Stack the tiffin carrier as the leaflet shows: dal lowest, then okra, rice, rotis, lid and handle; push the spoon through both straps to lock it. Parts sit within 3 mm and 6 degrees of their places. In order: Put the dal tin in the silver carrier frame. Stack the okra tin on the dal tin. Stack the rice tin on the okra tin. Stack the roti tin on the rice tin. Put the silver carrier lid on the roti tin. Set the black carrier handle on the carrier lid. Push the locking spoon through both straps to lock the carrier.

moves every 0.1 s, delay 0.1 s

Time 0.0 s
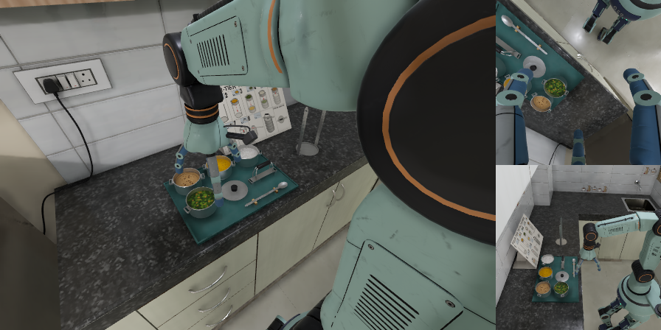C541 R479586340499600500431500427142t500418647i571541647m429541647e528508271

hold
B500499500
B500496499
B500493497
B500489496
B501485494
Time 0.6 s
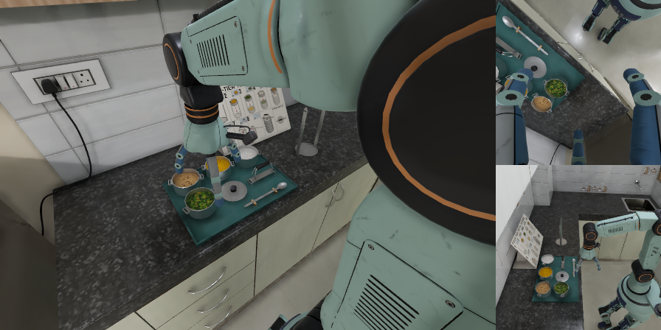C541 R479586340499600500431500427142t500418647i571541647m429541647e529508272

B501482493
B501479492
B500475491
B500472490
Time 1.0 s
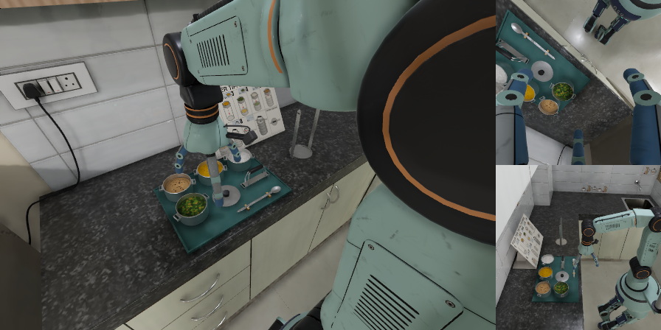C541 R479586340499600500431500427142t500418647i571541647m429541647e528508271

B501470489
B501469488
B501466488
B501464487
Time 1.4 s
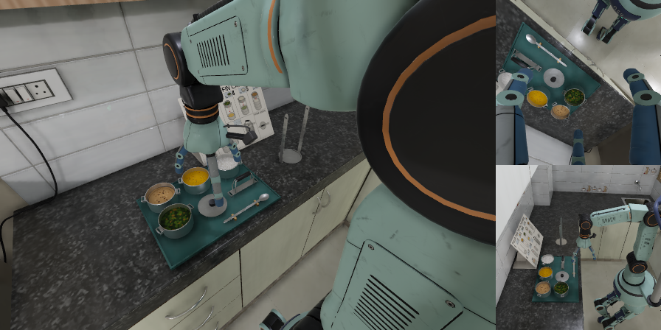C541 R479586340499600500431500427142t500418647i571541647m429541647e528508271

B501463486
B501463486
B501461486
B501460485
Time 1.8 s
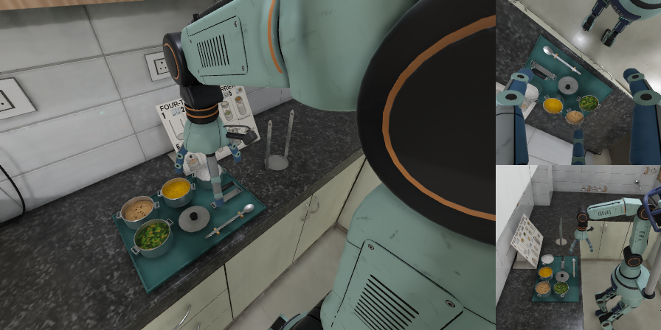C542 R479586340499600500431500427142t500418647i571541647m429541647e528508271

B501461486
B501462486
B500463486
B500464486
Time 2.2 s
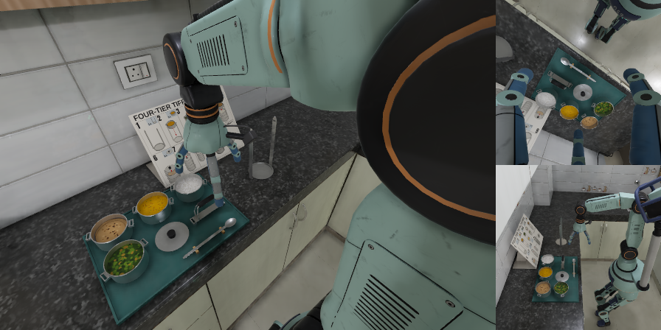C542 R479586340499600500431500427142t500418647i571541647m429541647e528508271

B501465487
B501466488
B501469489
B501471489
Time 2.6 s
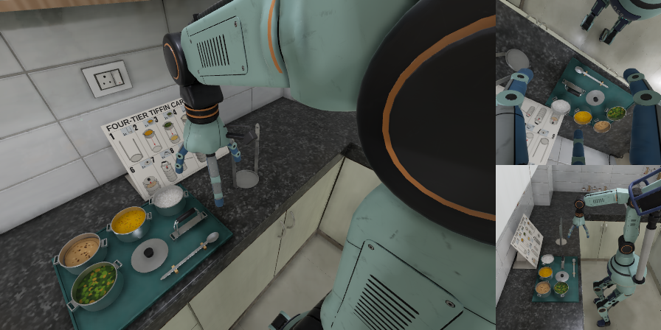C542 R479586340499600500431500427142t500418647i571541647m429541647e528508271

B501474490
B500477491
B500480493
B501482494
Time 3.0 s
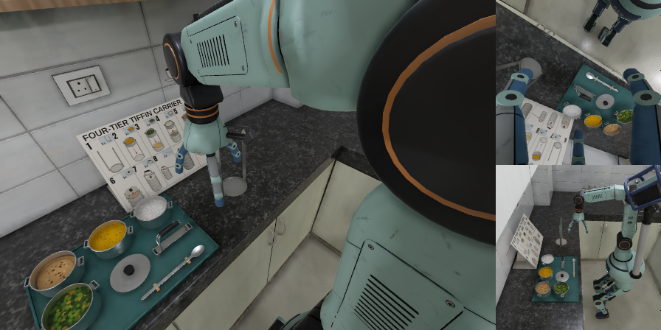C542 R479586340499600500431500427142t500418647i571541647m429541647e529508271

B501486495
B500490496
B500494497
hold
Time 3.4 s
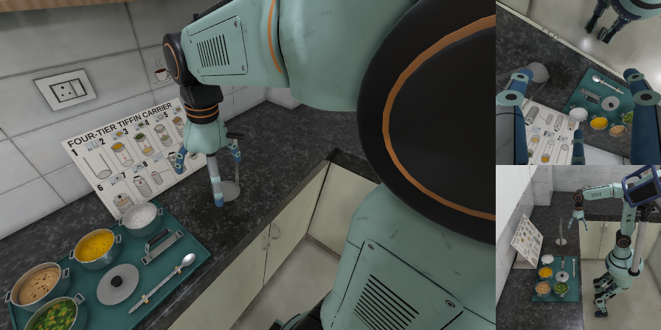C542 R479586340499600500431500427142t500418647i571541647m429541647e528508271

hold
hold
hold
hold
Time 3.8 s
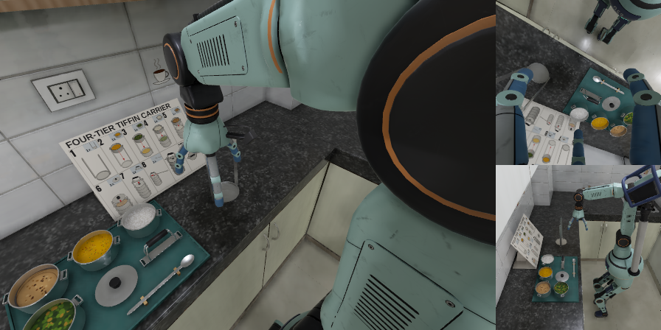C541 R479586340499600500431500427142t500418647i571541647m429541647e528508271

R494503499500502500500t500504500i496498500m504498500
R486507498500504500500t500512500i490494500m510494500
R473513497500508500500i490494500m510494500
R462518496500512500500t500510499i491495499m509495499
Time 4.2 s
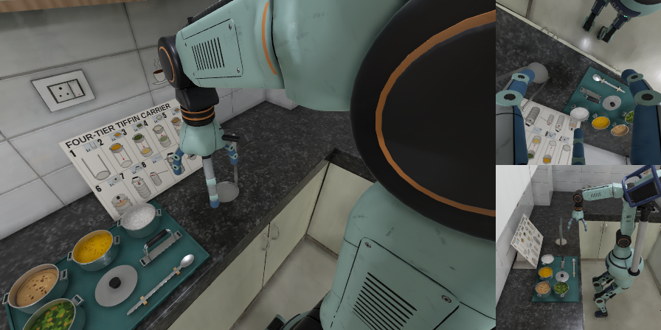C541 R476587340499600500429500429137t500423647i566538647m434538647e527508272

R453522494500515500500t500507500i497498500m503498500
R447525493500517500500i497498500m503498500
R445525493500517501500t500500501i491495501m509495501
R445526493500517501500t500498500i498499500m502499500
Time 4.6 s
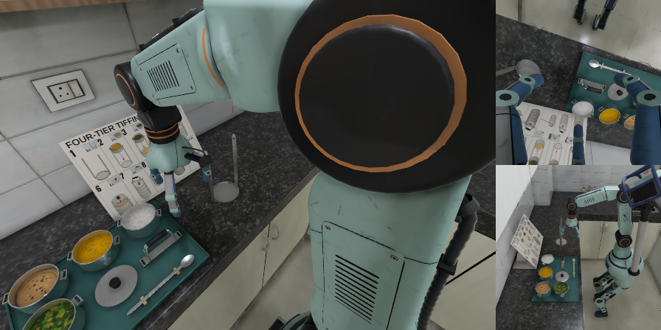C541 R454598337501600500414501449116t500435647i558533647m442533647e514512284

R444527492500518501500t500501500i496498500m504498500
R444527492500518501500t500514500i485491500m515491500
R445526493500518501500t500502499i502501499m498501499
R445527493500518501500
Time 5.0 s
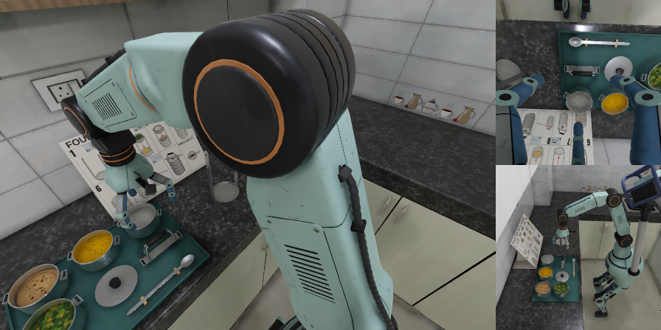C541 R433607334501600500405501470104t500437647i551529647m449529647e501518291

R445528493501518501500i510506499m490506499
R445529494501517501500t500497500
R447531494500517501500
R451534494500516501500
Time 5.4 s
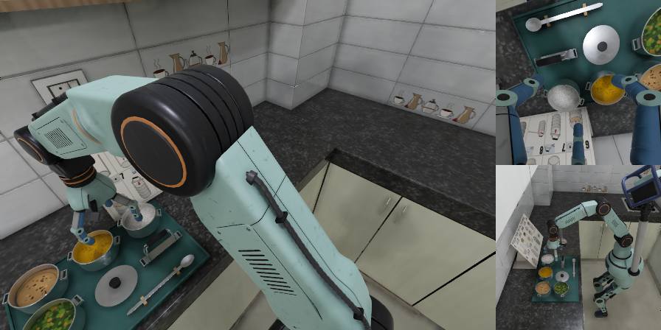C541 R409619332501600500400501496112t500435646i556532647m444532647e482530296

R460536495500510502500
R469536496
R482528498
R492519500
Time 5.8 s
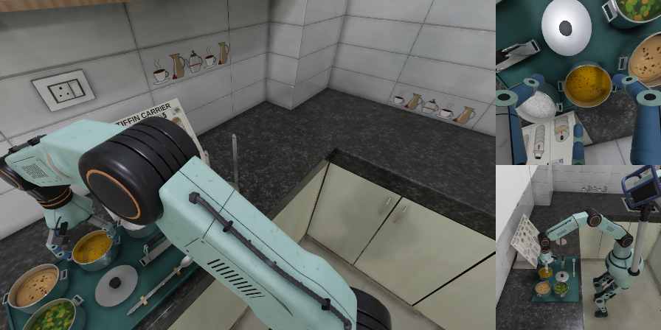C541 R391634329501600500401501511114t500435646i556532646m444532646e467546298

R498509500
hold
hold
R500500501
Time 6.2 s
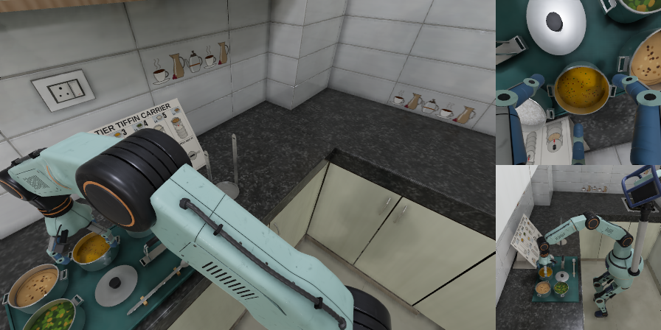C541 R389639329500600500401500511114t500435646i556532646m444532646e465549299

R500501501
R498504501
R496508500500501500500
R495515500
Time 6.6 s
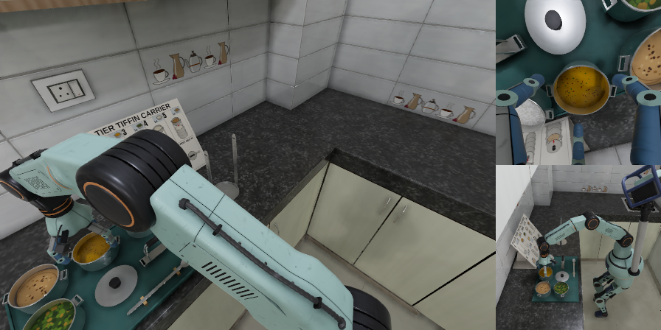C541 R389640329500600500401500511114t500435646i556532646m444532646e465549299

R496519501500501500500
R497517501
R499513500
R500506500
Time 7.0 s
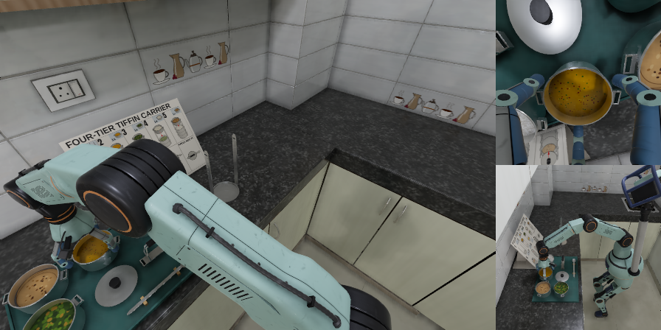C541 R387647330500600500401500512114t500435646i556532646m444532646e462553300

hold
hold
Rt500509500i494497500m506497500
Ri490494500m510494500
Rt500507500
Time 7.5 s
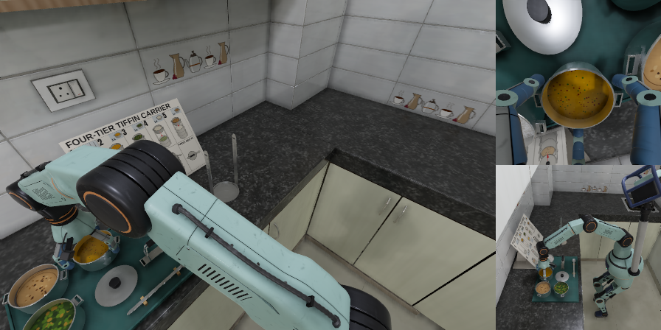C541 R387648330500600500401500512107t500439647i553531646m447531646e462554300

Rt500497500i499500500m505497500
Rt500502500i493496500m507496500
Rt500514500i480488499m519489499
Rt500525498i467481494m532482494
Rt500526498i465480493m534481493
Ri466481493
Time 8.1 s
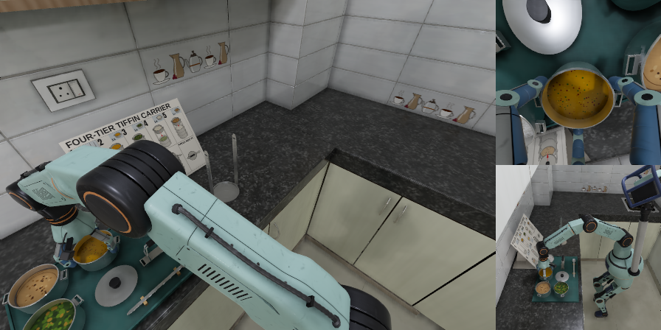C541 R387648330500600500401500512098t500441647i549528646m452527647e462554300

hold
R500497500
R500491500
R500481500
R500466500t500524498i468482494m532483494
R501452501
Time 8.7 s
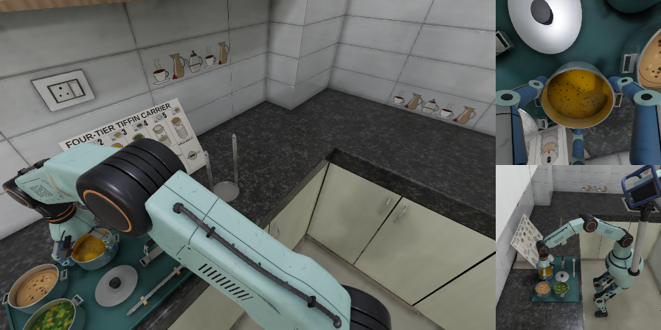C542 R387643330500600500401500512098t500441647i549528647m452527647e464551299

R506445505
R514444511
R525447521500497499500
R533454527500494499500
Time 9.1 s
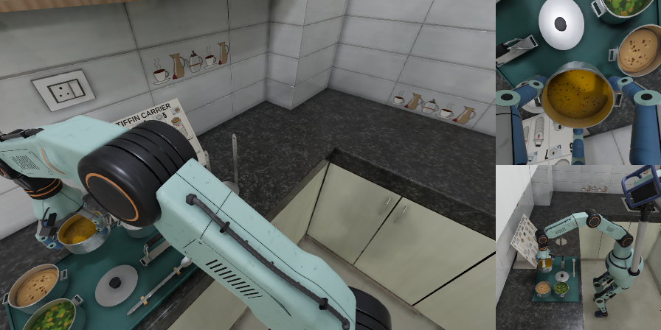C541 R390622332499600500401499512098t500441647i549528647m452527647e469544299

R539460532500491500500
R542464534500490500500
R544467536500489499500t500523498i468483494m531483494
R545469536500489499500
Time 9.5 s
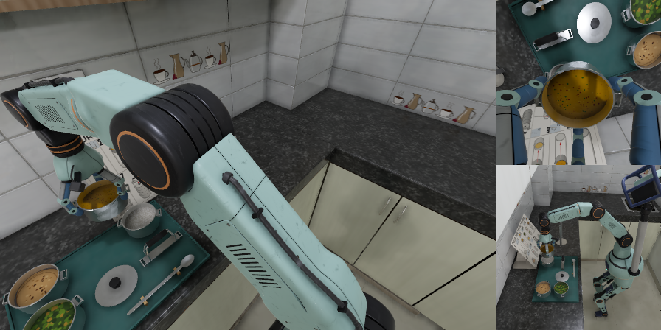C541 R406605345499600500400499500098t500441647i549528647m452527647e481534301

R545471537500490499500
R547471538500489499500
R547474538500489499500
R548477539500490500500
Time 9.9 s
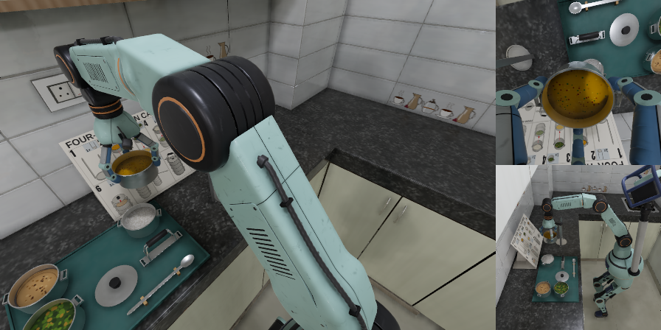C541 R429591363500600500402500482098t500441647i549528646m452527647e494527305

R549481540500492500500
R550487540500494499500
R549492540501496499500
R549497540
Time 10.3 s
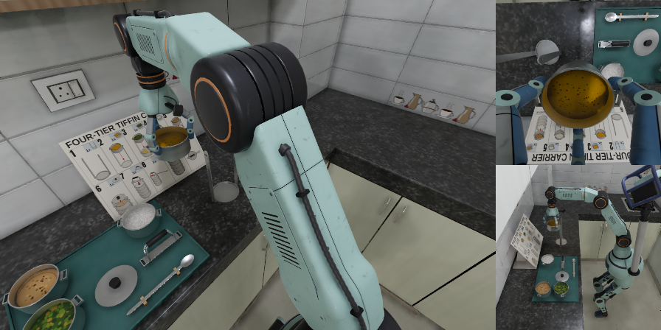C541 R447584377499600500404499471098t500441647i549528646m452527647e500526309

R547502537
R541505533
R530505523
R518503514
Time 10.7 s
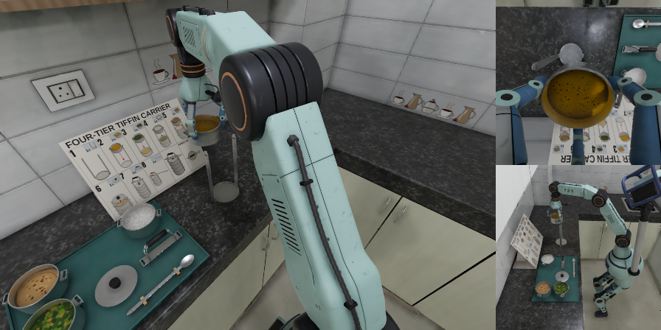C542 R467585393499600500405500470098t500441647i549528646m452527647e506528316

R508501506
hold
R500499500
hold
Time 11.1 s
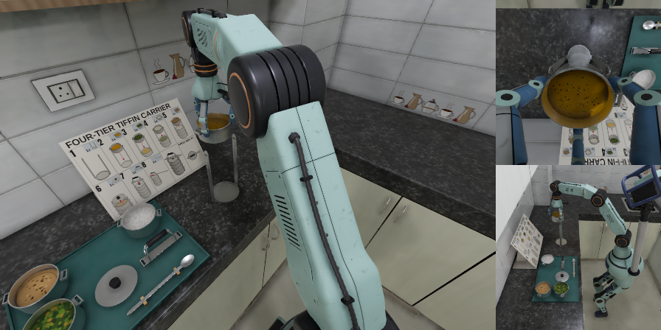C541 R472586397500600500405500470098t500441647i549528646m452527647e507529318

R500499499
R504502495
R509506490
R511512487
